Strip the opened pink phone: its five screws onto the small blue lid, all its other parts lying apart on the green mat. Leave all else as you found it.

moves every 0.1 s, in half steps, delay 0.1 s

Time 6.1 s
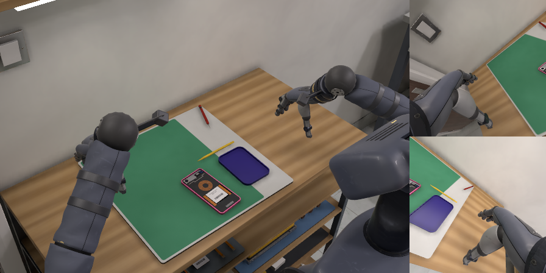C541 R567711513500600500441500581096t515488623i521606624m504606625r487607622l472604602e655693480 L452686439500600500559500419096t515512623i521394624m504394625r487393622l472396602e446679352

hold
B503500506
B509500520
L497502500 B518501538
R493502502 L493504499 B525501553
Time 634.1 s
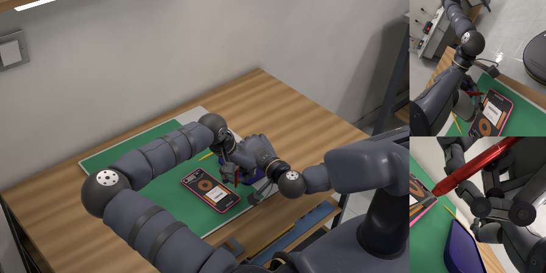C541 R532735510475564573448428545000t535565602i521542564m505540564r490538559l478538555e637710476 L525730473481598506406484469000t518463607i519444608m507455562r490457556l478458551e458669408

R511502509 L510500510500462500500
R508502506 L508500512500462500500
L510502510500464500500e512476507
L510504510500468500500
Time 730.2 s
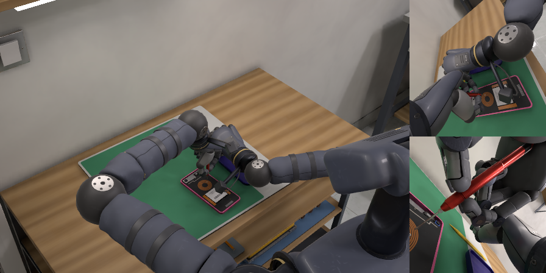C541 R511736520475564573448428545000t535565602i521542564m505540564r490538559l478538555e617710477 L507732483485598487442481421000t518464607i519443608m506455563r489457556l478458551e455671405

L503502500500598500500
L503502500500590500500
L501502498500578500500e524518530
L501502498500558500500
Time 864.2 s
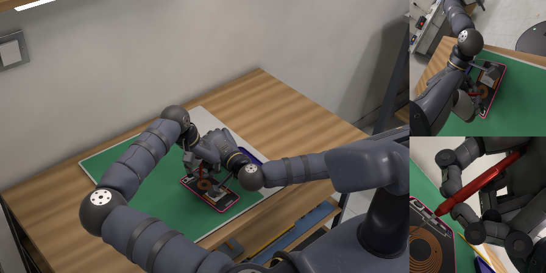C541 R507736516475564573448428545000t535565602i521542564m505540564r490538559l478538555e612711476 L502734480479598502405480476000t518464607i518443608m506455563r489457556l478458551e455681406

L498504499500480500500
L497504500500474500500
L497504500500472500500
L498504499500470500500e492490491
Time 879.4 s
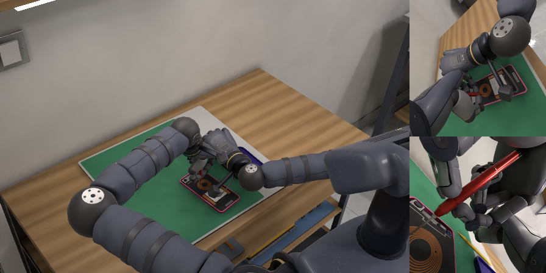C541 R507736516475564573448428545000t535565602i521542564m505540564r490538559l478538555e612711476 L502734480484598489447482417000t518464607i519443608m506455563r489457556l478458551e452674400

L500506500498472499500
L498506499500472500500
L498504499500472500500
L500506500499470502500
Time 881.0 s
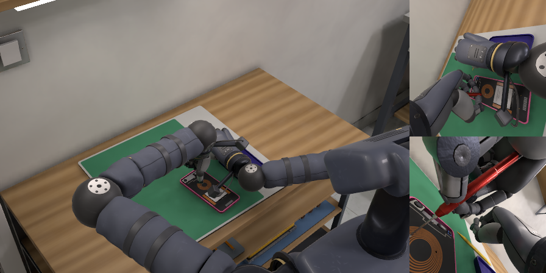C541 R507736516475564573448428545000t535565602i521542564m505540564r490538559l478538555e612711476 L502734479493598481504481402000t518464607i519443608m506455563r489457556l478458551e454671403

hold
L500506500500496500500
L500506500500490500500
L501506498500484500500
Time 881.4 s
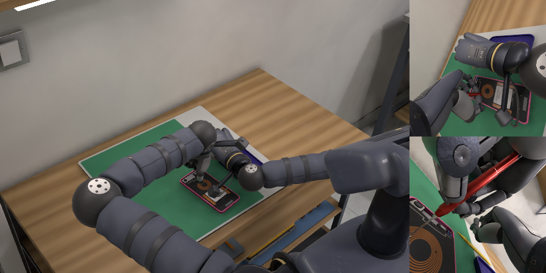C541 R507736516475564573448428545000t535565602i521542564m505540564r490538559l478538555e612711476 L502734480493598481505481402000t518464607i519443608m506455563r489457556l478458551e454671403

L501506498500480500500
L500506500500476500500
L498504499497472500500
L501504498497470500500
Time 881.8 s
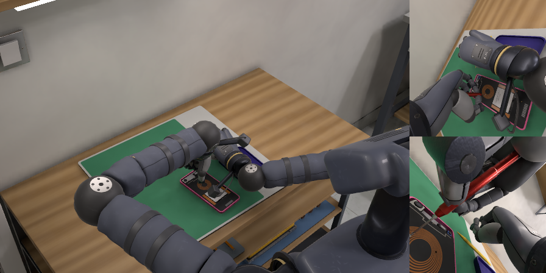C541 R507736516475564573448428545000t535565602i521542564m505540564r490538559l478538555e612711476 L502734479497598480522481404000t518464607i519443608m506455563r489457556l478458551e455671405

L501506498500468500500e513494516
L501506498500468500500
L500504497500470500500
L500506500499470502500
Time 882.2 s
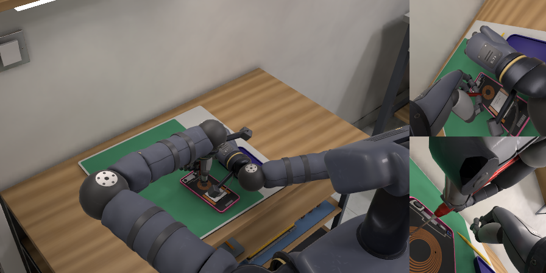C541 R507736516475564573448428545000t535565602i521542564m505540564r490538559l478538555e612711476 L502734479501598480541481411000t518464607i519443608m506455563r489457556l478458551e457670407

L500506500499468502500
L501504498498468499500
L501504498498470499500
L500506500500470500500
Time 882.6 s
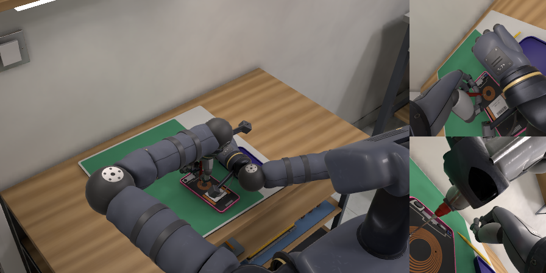C541 R507736516475564573448428545000t535565602i521542564m505540564r490538559l478538555e612711476 L502734479506598480560481422000t518464607i519443608m506455563r489457556l478458551e459670410

L501506498500468500500e513494513
L501504498499468502500
L501504498499470502500
L500506500498470499500
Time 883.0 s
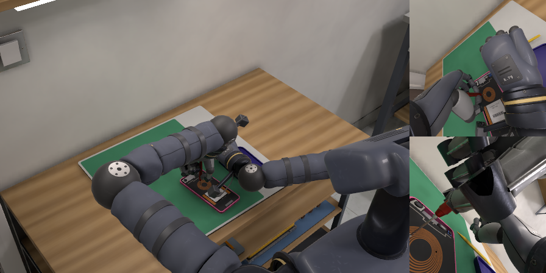C541 R507736516475564573448428545000t535565602i521542564m505540564r490538559l478538555e612711476 L502734479510598483576481438000t518464607i519443608m506455563r489457556l478458551e462669413

L501506498498468499500
L501504498500468500500
L500506500499470502500
L501506498497470500500
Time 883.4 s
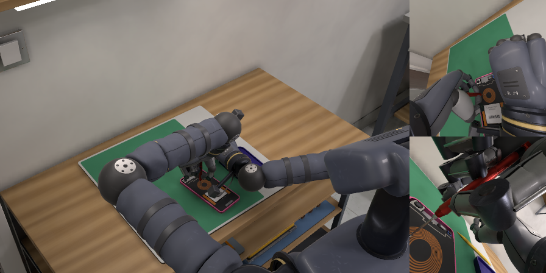C541 R507736516475564573448428545000t535565602i521542564m505540564r490538559l478538555e612711476 L503734479514598485589481458000t518464607i519443608m506455563r489457556l478458551e464670416

L501504498498468499500
L501506498500468500500
L501506498500470500500
L501504498500470500500
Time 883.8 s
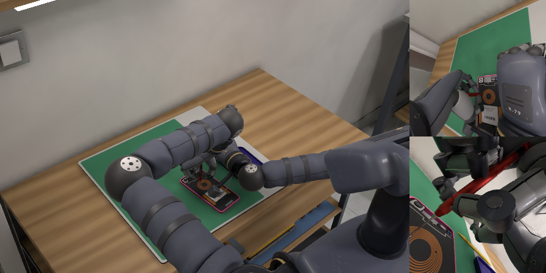C541 R507736516475564573448428545000t535565602i521542564m505540564r490538559l478538555e612711476 L503734479517598489596481479000t518464607i519443608m506455563r489457556l478458551e467671418

L502506501498468499500e514498511
L502506501498468499500e515486510
L501504498499470502500e517484511
L501504498499470502500
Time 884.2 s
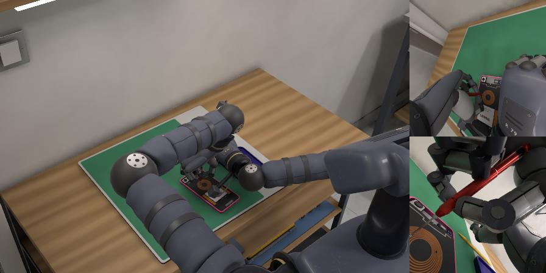C541 R507736516475564573448428545000t535565602i521542564m505540564r490538559l478538555e612711476 L503734479520598493598480502000t518464607i519443608m506455563r489457556l478458551e470670420

L502506501498470499500e515490510
L500506500498476499500
L500504500500484500500e509488505
L500504500500490500500
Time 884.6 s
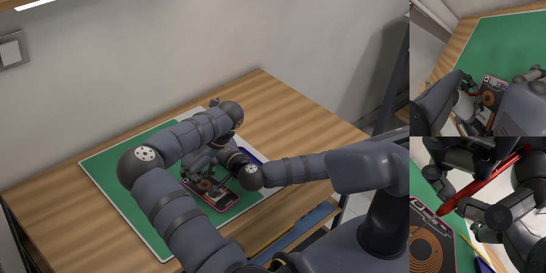C541 R507736516475564573448428545000t535565602i521542564m505540564r490538559l478538555e612711476 L503734479520598497596481522000t518464607i519443608m506455563r489457556l478458551e472667422

hold
hold
hold
hold
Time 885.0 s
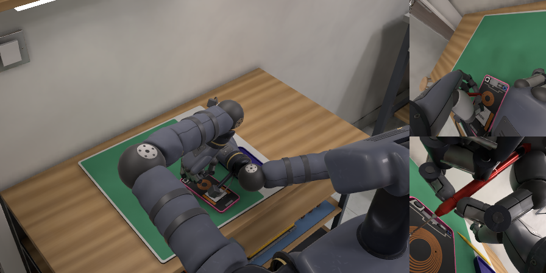C541 R507736516475564573448428545000t535565602i521542564m505540564r490538559l478538555e612711476 L503734479520598498595481526000t518464607i519443608m506455563r489457556l478458551e473666422

L500500500
L500498500498502499500
L500496500500516500500
L500494500500532500500t501493496i500504498
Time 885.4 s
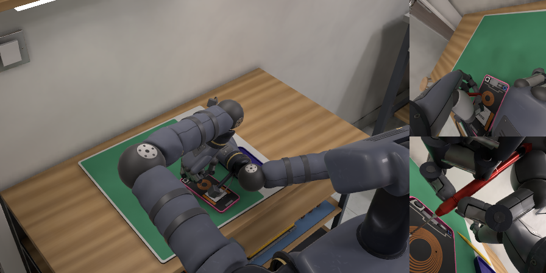C541 R507736516475564573448428545000t535565602i521542564m505540564r490538559l478538555e612711476 L503734479521598497595481525000t518464607i519443608m506455563r489457556l478458551e473666422

L498494499500552500500
L500496500500570500500e480486481
L499498502500584500500
L499498502500594500500
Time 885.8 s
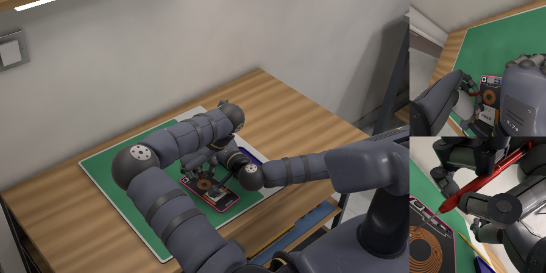C541 R507736516475564573448428545000t535565602i521542564m505540564r490538559l478538555e612711476 L503733479518598490598481489000t518464607i518443608m506455563r489457556l478458551e470664419

L499498502500598500500t501492496i501505498e462492461
L499498502500598500500t500492495i501506497
L499500502500598500500
L500500503501598498500e462506455
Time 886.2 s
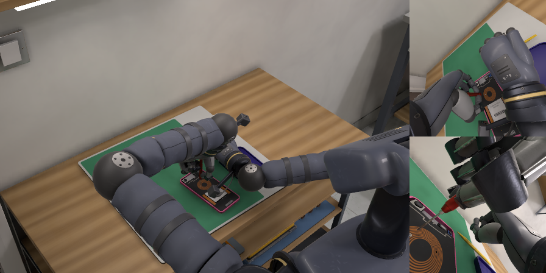C541 R507736516475564573448428545000t535565602i521542564m505540564r490538559l478538555e612711476 L502732479507598480566481427000t518464607i518443608m506455563r489457556l478458551e462663411

L502500501501598498500
L502498501500598500500
L502500501500596500500
L500500503500594500500
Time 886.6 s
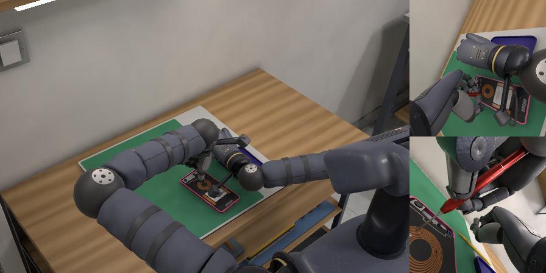C541 R507736516475564573448428545000t535565602i521542564m505540564r490538559l478538555e612711476 L502733479492598481499480402000t518464606i518443608m506455563r489457556l478458551e455666403

L500500500500594500500e489520488
L500500500500594500500
L502500501500596500500
L503502500500598500500
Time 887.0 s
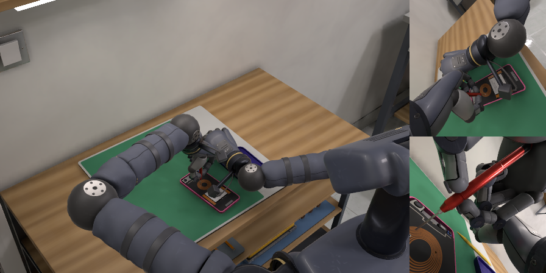C541 R507736516475564573448428545000t535565602i521542564m505540564r490538559l478538555e612711476 L502732480481598490436481426000t518464606i518443608m506455563r489457556l478458551e453671401

L503502500501590498500
L503502500501576498500e516516524
L503502500500558500500
L500502500500540503500t500493496i501505497
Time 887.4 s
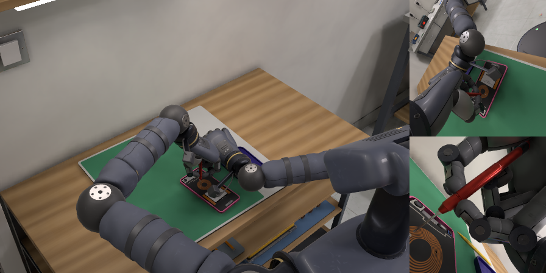C541 R507736516475564573448428545000t535565602i521542564m505540564r490538559l478538555e612711476 L502733481480598504404482481000t518464606i518443608m506455563r489457556l478458551e455677406

L501504498500520500500t500494497i501504498
L500502500500502500500
L498500499500494500500
L500500500500490500500
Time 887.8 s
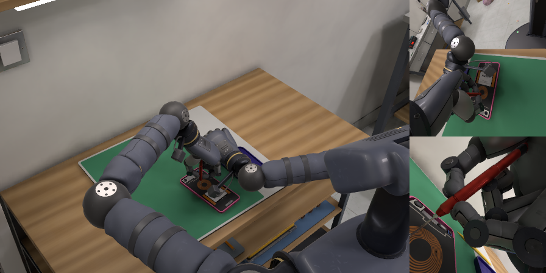C541 R507736516475564573448428545000t535565602i521542564m505540564r490538559l478538555e612711476 L503734481481598508402481498000t518464607i519443608m506455563r489457556l478458551e457678408

L500500500500488500500
L500502500500488500500
L500502500500488500500
L498502499500486500500
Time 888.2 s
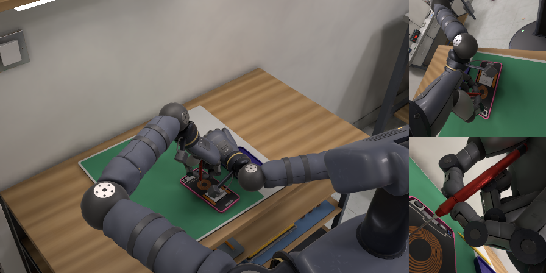C541 R507736516475564573448428545000t535565602i521542564m505540564r490538559l478538555e612711476 L503734481481598506402481490000t518464607i519443608m506455563r489457556l478458551e456678407

L498502499500486500500
L500502500500490500500
L500502500499494502500
hold
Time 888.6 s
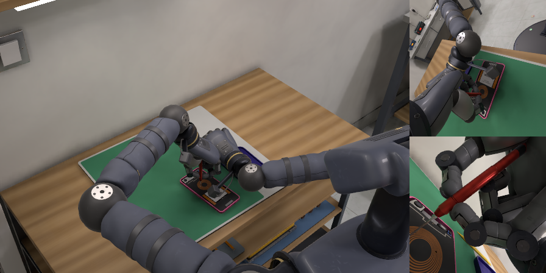C541 R507736516475564573448428545000t535565602i521542564m505540564r490538559l478538555e612711476 L502734480480598504404482481000t518464607i519443608m506455563r489457556l478458551e455678406

Lt500493496i501505497
Lt500492496i501506497
hold
hold
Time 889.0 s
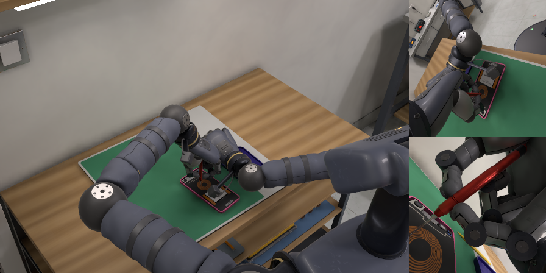C541 R507736516475564573448428545000t535565602i521542564m505540564r490538559l478538555e612711476 L502734480480598503404481480000t518464607i519443608m506455563r489457556l478458551e455677406

hold
hold
hold
L499502502500498500500
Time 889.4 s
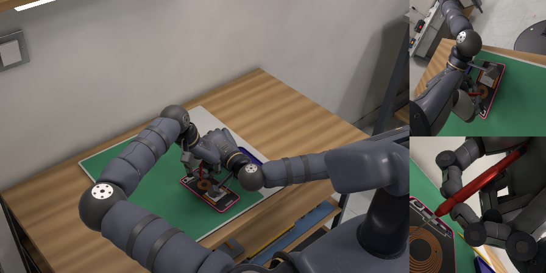C541 R507736516475564573448428545000t535565602i521542564m505540564r490538559l478538555e612711476 L502734480480598503404481480000t518464607i519443608m506455563r489457556l478458551e455678406

L499502502500496500500
L497502500500496500500
L497502500500496500500
hold
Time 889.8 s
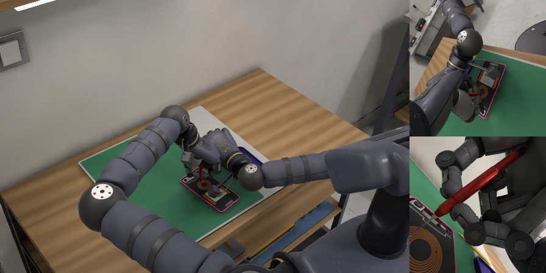C541 R507736516475564573448428545000t535565602i521542564m505540564r490538559l478538555e612711476 L502734481480598503404481478000t518464607i519443608m506455563r489457556l478458551e455678406

hold
hold
L499502502502496501500
L499504502502490501500
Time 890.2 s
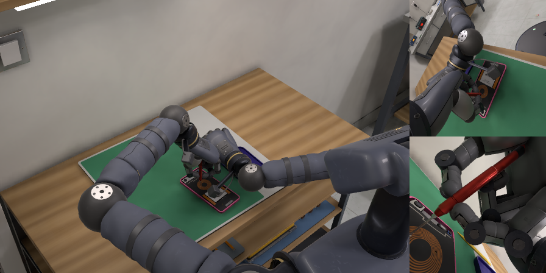C541 R507736516475564573448428545000t535565602i521542564m505540564r490538559l478538555e612711476 L502734481480598503405481477000t518464607i519443608m506455563r489457556l478458551e455677406

L498504499500484500500e495494493
L498504499500480500500
L497506500500476500500
L497504500500472500500
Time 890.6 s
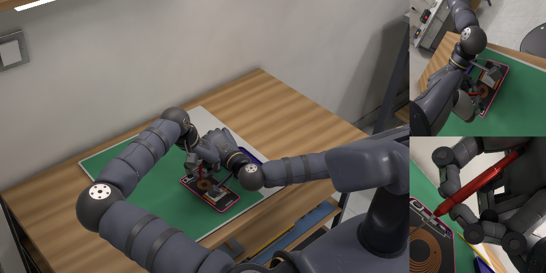C541 R507736516475564573448428545000t535565602i521542564m505540564r490538559l478538555e612710475 L502734481479598501408481467000t518464607i519443608m506455563r489457556l478458551e454676405

L498504499500468500500
L498504499500468500500e495486491
L497504500500470500500
L498504499500470500500
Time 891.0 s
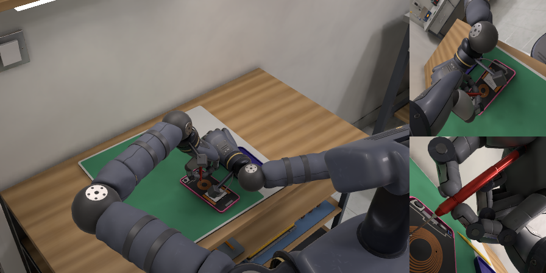C541 R507736516475564573448428545000t535565602i521542564m505540564r490538559l478538555e612711476 L502734480480598497417481447000t518464607i519443608m506455563r489457556l478458551e453674403

L498504499500468500500
L498504499500468500500
L498504499500470500500
L498504499500470500500e500486497
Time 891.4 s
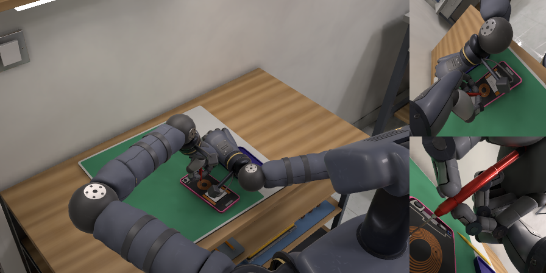C541 R507736516475564573448428545000t535565602i521542564m505540564r490538559l478538555e612711476 L502734480481598492431481430000t518464607i519443608m506455563r489457556l478458551e452672401

L498504499500468500500
L500504500500468500500
L498504499500470500500
L498504499500470500500
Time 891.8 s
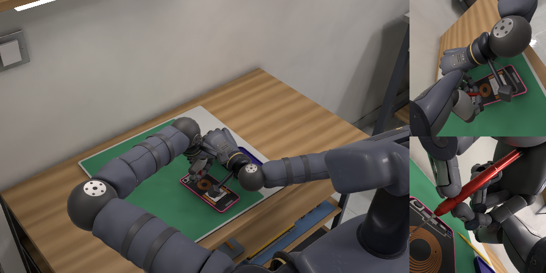C541 R507736516475564573448428545000t535565602i521542564m505540564r490538559l478538555e612711476 L502734480484598488449481416000t518464607i519443608m506455563r489457556l478458551e452670401

L498504499500468500500
L500504500499468502500e506484505
L500504500499470502500
L500504500500470500500
